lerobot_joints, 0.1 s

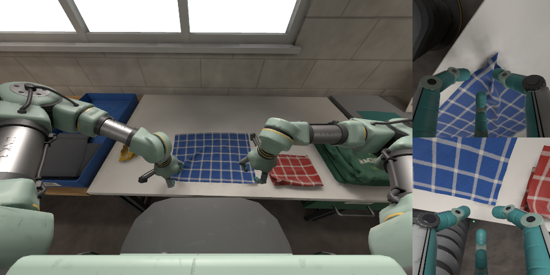R joints 81 47 -92 136 -139 107 -16, 362 -189 927, 7 0 -100, -34 -94 -2, 39, tips 0 -28 147, 23 14 146, -24 14 146. L joints 96 33 -124 131 88 -76 13, 372 147 871, 10 -1 -100, 36 93 3, 39, tips 0 27 147, 23 -14 146, -24 -14 146. Torso joints 397. Base. Head 0 49. Camera 104 -1 1429, 66 0 -75, 0 -100 0
{"right_j1.pos": 81.1, "right_j2.pos": 47.3, "right_j3.pos": -92.3, "right_j4.pos": 135.7, "right_j5.pos": -138.7, "right_j6.pos": 107.2, "right_j7.pos": -15.7, "right_grip.pos": 27, "right_thumb_x.pos": 0.0, "right_thumb_y.pos": -27.5, "right_thumb_z.pos": 146.5, "right_index_x.pos": 23.3, "right_index_y.pos": 13.9, "right_index_z.pos": 146.2, "right_middle_x.pos": -24.1, "right_middle_y.pos": 13.7, "right_middle_z.pos": 146.1, "left_j1.pos": 96.0, "left_j2.pos": 33.2, "left_j3.pos": -124.0, "left_j4.pos": 130.8, "left_j5.pos": 87.7, "left_j6.pos": -76.0, "left_j7.pos": 13.2, "left_grip.pos": 27, "left_thumb_x.pos": 0.0, "left_thumb_y.pos": 27.2, "left_thumb_z.pos": 146.7, "left_index_x.pos": 23.4, "left_index_y.pos": -13.9, "left_index_z.pos": 146.4, "left_middle_x.pos": -23.7, "left_middle_y.pos": -14.0, "left_middle_z.pos": 146.2, "t1.pos": 397.2, "forward.pos": 0.0, "left.pos": 0.0, "turn_left.pos": 0.0, "pan.pos": 0.0, "tilt.pos": 48.6}

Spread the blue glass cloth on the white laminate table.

{"right_j1.pos": 79.6, "right_j2.pos": 44.1, "right_j3.pos": -89.4, "right_j4.pos": 133.3, "right_j5.pos": -137.0, "right_j6.pos": 110.2, "right_j7.pos": -6.1, "right_grip.pos": 28, "right_thumb_x.pos": 0.0, "right_thumb_y.pos": -27.5, "right_thumb_z.pos": 146.5, "right_index_x.pos": 23.1, "right_index_y.pos": 13.9, "right_index_z.pos": 146.2, "right_middle_x.pos": -24.0, "right_middle_y.pos": 13.7, "right_middle_z.pos": 146.2, "left_j1.pos": 94.0, "left_j2.pos": 31.4, "left_j3.pos": -123.8, "left_j4.pos": 127.6, "left_j5.pos": 88.8, "left_j6.pos": -74.4, "left_j7.pos": 2.5, "left_grip.pos": 27, "left_thumb_x.pos": 0.0, "left_thumb_y.pos": 27.2, "left_thumb_z.pos": 146.2, "left_index_x.pos": 23.9, "left_index_y.pos": -13.8, "left_index_z.pos": 146.1, "left_middle_x.pos": -23.5, "left_middle_y.pos": -14.1, "left_middle_z.pos": 146.1, "t1.pos": 397.2, "forward.pos": 0.0, "left.pos": -0.1, "turn_left.pos": 0.0, "pan.pos": 0.0, "tilt.pos": 48.6}
